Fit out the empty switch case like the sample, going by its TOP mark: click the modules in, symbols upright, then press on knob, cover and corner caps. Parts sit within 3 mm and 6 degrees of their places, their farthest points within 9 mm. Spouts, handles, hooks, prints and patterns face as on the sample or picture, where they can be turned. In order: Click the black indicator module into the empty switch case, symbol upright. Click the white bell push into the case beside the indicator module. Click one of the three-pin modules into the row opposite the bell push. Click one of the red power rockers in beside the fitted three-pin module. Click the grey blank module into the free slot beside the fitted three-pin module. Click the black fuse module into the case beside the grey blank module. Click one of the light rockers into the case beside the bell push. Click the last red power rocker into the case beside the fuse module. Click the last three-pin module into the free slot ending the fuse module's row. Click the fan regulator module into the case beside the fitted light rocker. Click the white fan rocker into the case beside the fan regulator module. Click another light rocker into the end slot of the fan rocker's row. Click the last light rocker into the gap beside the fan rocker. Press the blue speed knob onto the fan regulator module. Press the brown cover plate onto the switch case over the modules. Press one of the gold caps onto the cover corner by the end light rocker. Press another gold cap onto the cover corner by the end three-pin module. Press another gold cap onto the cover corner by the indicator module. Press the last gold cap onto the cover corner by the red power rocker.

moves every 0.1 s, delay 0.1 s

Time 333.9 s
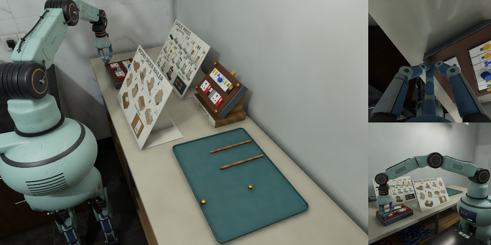C540 R388680610500600499583499445000t500493647i507504647m494504648e379584529

R521474449t500502498i497498497m504498496
R523478444500501500500t500497499i501501499m498501498
R524479442t500495499i503502499m496502498
R524481442i502502500m496502499
R523482442498501500500t500498500
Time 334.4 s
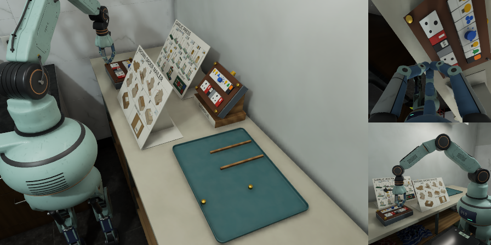C540 R399667584500600501583501444002t500491646i508505646m493505646e383553513

R524483442
R525484441499501500500
R525485442
R525485442499501500500
R526486441
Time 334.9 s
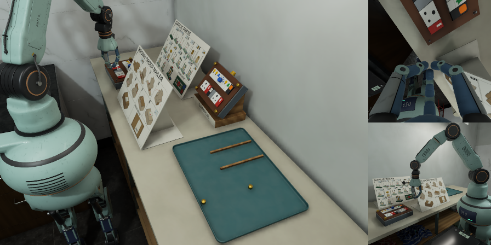C540 R411657553500600501582501443007t500489646i509506646m490506646e386535493

R526488442499501500500
R526489442
R527489442499501500500
R528491442
R528492443498501499500
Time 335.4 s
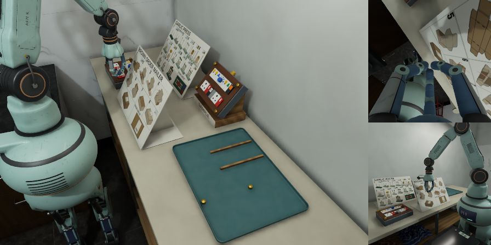C540 R425650520499600501581501441007t500489646i509506646m490506646e387524473

R529493442498501499500
R529494442499501500500
R530495442499501500500
R530497443
R531498443499501499500
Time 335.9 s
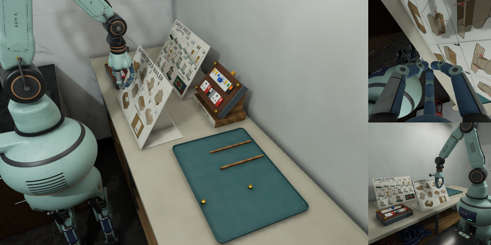C540 R440647489499600501580501440007t500489646i509506646m490506646e388520459

R532500443
R533501443499501500500
R533502443498501500500
R534504443
R535506443499501499500
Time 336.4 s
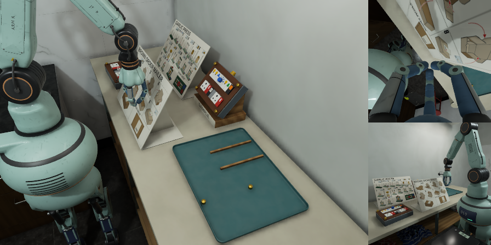C540 R456647458499600501579501438007t500489646i509506646m490506646e396521451

R535508444
R536510445499501500500
R537512446
R537514446499501499500
R537516447
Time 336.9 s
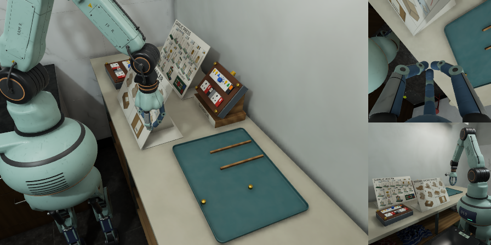C540 R474652428499600501578501437007t500489646i509506646m490506646e413527440

R538518448499501499500
R540521450
R540524452
R541528454
R542531457499501499500
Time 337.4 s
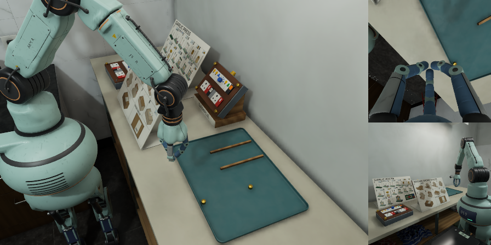C540 R494662400499600501577501436007t500489646i509506646m490506646e432542424

R540532463
R536531471
R528526480
R520520488
R512512494
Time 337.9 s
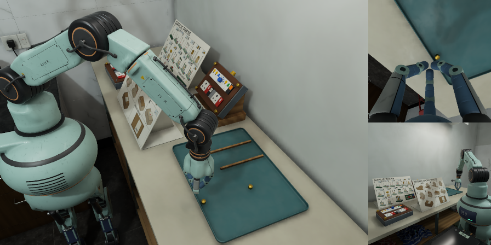C540 R512678383499600500576501435007t500489646i509506646m490506646e447565412

R505505498
hold
hold
hold
hold
